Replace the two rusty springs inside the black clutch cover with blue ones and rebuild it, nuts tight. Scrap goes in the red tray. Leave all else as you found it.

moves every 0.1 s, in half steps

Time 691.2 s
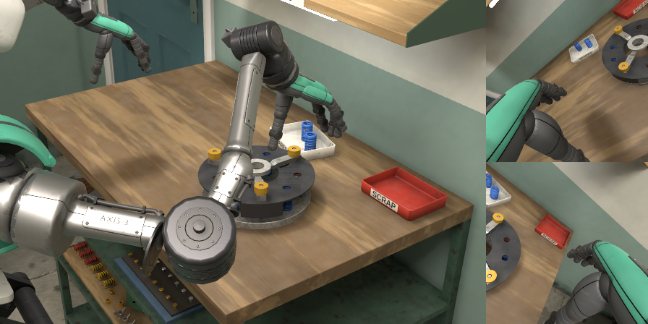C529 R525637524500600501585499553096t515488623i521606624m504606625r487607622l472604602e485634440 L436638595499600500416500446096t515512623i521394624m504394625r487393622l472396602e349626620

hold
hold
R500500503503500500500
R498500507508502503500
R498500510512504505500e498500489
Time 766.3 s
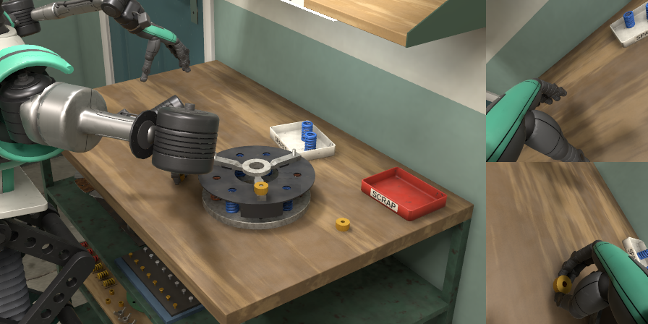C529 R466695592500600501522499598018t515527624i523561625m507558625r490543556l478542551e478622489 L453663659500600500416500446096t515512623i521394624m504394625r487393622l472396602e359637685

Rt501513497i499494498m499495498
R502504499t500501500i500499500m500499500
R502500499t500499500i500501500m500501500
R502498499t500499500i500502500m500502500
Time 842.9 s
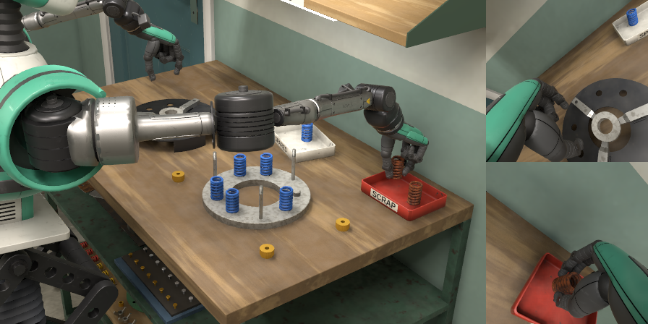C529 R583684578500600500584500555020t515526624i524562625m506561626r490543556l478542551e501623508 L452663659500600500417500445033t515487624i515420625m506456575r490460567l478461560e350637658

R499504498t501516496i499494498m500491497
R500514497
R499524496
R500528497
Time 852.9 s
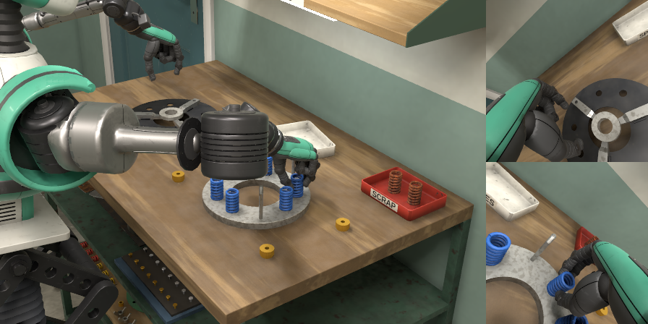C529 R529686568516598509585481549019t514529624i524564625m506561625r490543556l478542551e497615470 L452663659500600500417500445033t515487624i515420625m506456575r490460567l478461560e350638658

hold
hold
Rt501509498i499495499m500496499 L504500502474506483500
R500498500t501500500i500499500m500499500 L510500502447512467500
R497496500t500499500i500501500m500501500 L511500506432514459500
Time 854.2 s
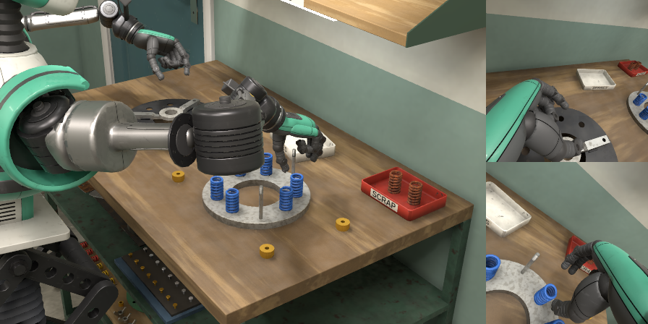C529 R528671569513598513586482548050t514514625i524579626m507579626r490541563l478540556e494609467 L458663657532567433409500457033t515487624i515420625m506456575r490460567l478461560e340635655

R452442534527500524500t501499500r500500502l500500502
R433468545529500528500r500500502
R423490551532500528500r500499502
R418500555533500529500l501500501
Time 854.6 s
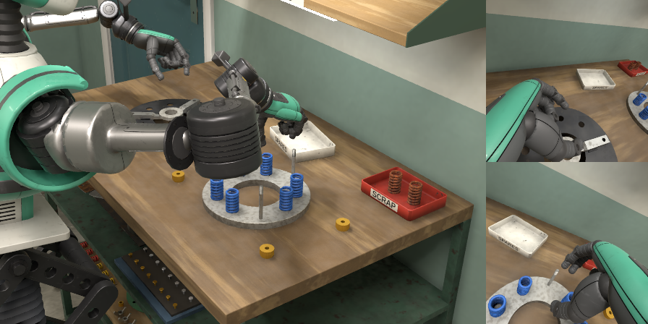C529 R516663577497595532588488545051t515513625i524580626m507580626r490541565l478540558e494610465 L458663657532567433409500458033t515487624i515420625m506456575r490460567l478461560e340635655

R418502555533500529500e509510516
R417502554532500528500r500500501l500499501e508512522
R417504554534500526500l500499501e511516522
R423502551532500525500
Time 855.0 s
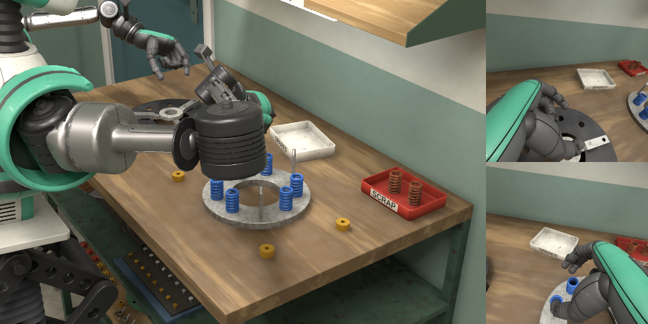C529 R499663590480583553590495543051t515513625i524580626m507580626r490540566l478539559e496612469 L458663657532567433409500458033t515487624i515420625m506456575r490460567l478461560e340635655

R429502546530500525500
R441502538526502520500
R454502529519500515500
R475500517512500508500
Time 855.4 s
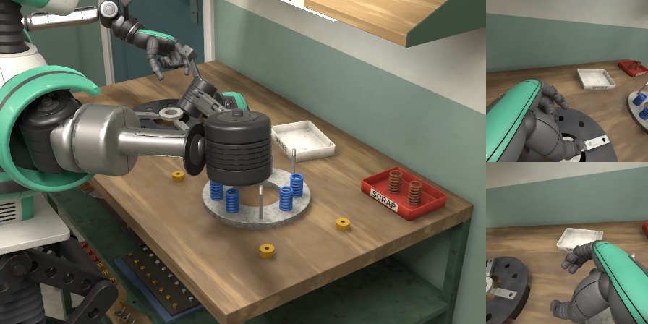C529 R486663598469569566590500543051t515513625i524580626m507580626r490541566l479539560e498618474 L458663657532567433409500458033t515487624i515420625m506456575r490460567l478461560e340635655

hold
hold
hold
R500500500
hold
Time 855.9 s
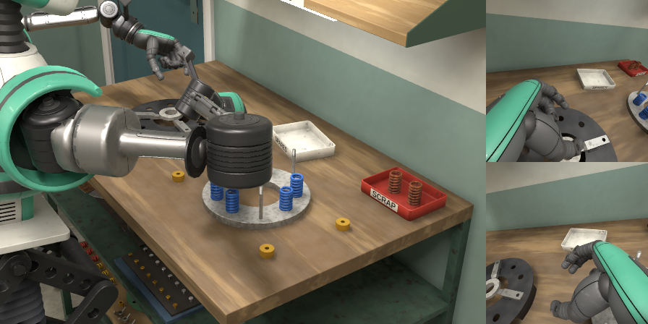C529 R485663599468567568590500543051t515513625i524580626m507580626r490541566l479539560e498619474 L458663657532567433409500458033t515487624i515420625m506456575r490460567l478461560e340635655

B500507500
B500520500
B500534499
B500544499
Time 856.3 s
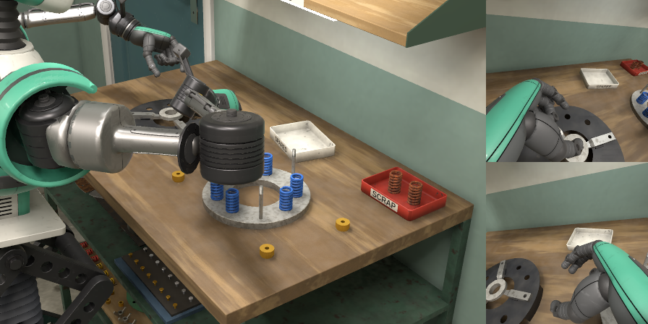C529 R481663606468566568591500542051t515513625i524580626m507580626r490541566l479539560e495619480 L454662664531568433409500458033t515487624i515420625m506456575r490460567l478461560e336635661

B500549499
B500549500
B500541499
B500530500
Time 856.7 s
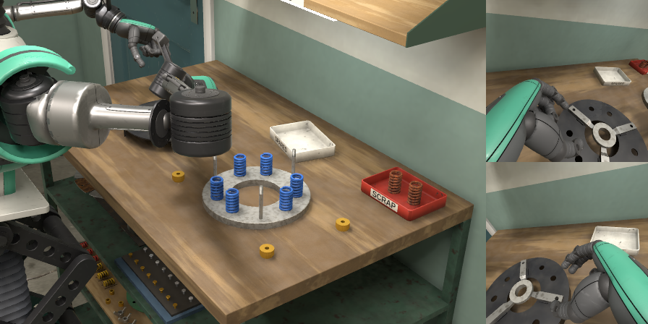C529 R470663623469567567591500542051t515513625i524580626m507580626r490541566l479539560e484619496 L443663681532567433409500458033t515487624i515420625m506456575r490460567l478461560e326635677

B500515500
hold
hold
hold
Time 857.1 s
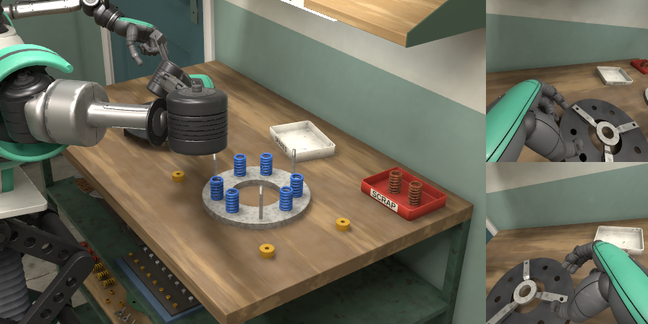C529 R469663623468567568591500542051t515513625i524580626m507580626r490541566l479539560e482619499 L442663681531567433409500458033t515487624i515420625m506456575r490460567l478461560e324635680

hold
hold
hold
hold
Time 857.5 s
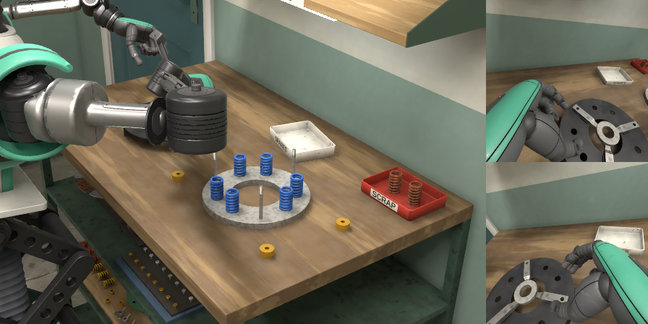C529 R469663624468567568591500542051t515513625i524580626m507580626r490541566l479539560e482619499 L442663682532567433409500458033t515487624i515420625m506456575r490460567l478461560e324635680

hold
hold
hold
Ri500501500m500500499
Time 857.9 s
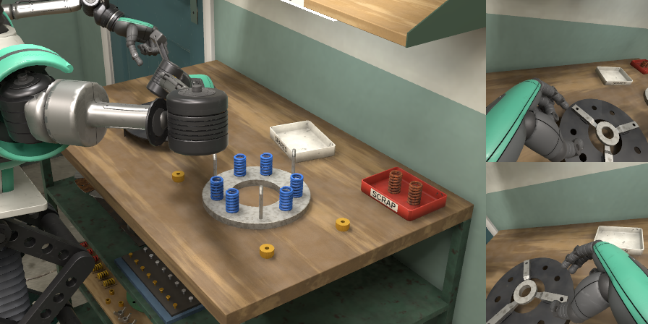C529 R469663624468567568591500542051t515513625i524580626m507580626r490541566l479539560e482619499 L442663682531567433409500458033t515487624i515420625m506456575r490460567l478461560e324635680

Rt500496501i499506501m499493497
Rt500488501i496514501m498477485
Rt500480500i494521499m499467467
Rt500479498i493519497m501472459
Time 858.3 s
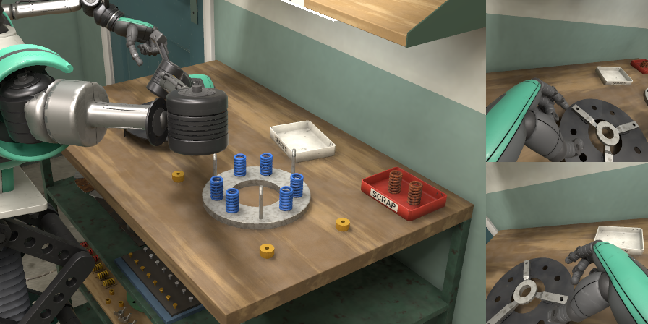C529 R469663624468567568591500542062t515498625i519598626m505551601r490541566l479539560e482619499 L442663682531567433409500458033t515487624i515420625m506456575r490460567l478461560e324635680

Rm501486469
hold
Rm500499494
Rm500500495
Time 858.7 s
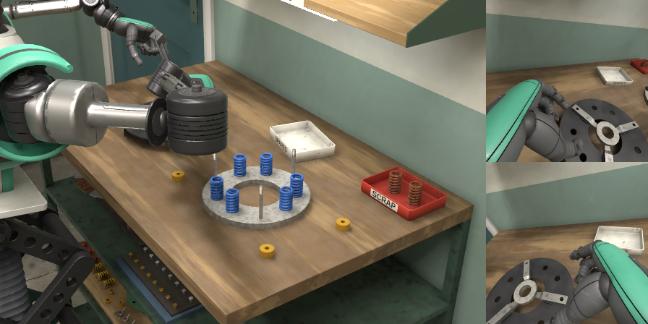C529 R469663624468567568591500542071t515488623i516605624m506543578r490541566l479539560e482619499 L442663682531567433409500458033t515487624i515420625m506456575r490460567l478461560e324635680

Rt500507501i499497501m500501496 L500506500t500504500i500496500
Ri499496501 L497522500t500509500i500491500
R500508500t500506501 L497544500t500514500i500486500
R498530501i500495501 L496560501t500514500i500486500
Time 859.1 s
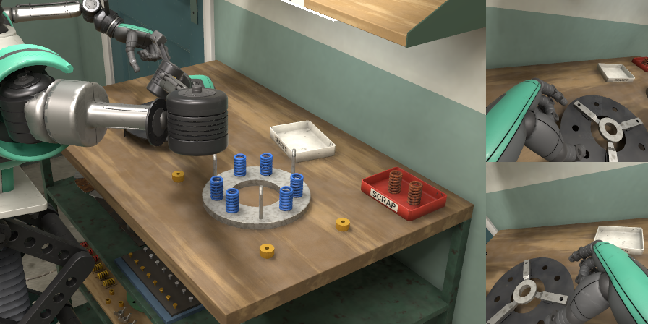C529 R469664624469567568591500542062t515495624i515601625m506544575r490541566l479539560e482619499 L441669682531567433409500458050t515497624i515408626m506456575r490460567l478461560e324636680

R500556503t500505501i500495502m500500499r500500499 L497570500
R498578504t500501500i500499500r500499500 L497572500
R500584503i500499500e503542516 L497568500
R498576501 L497556500
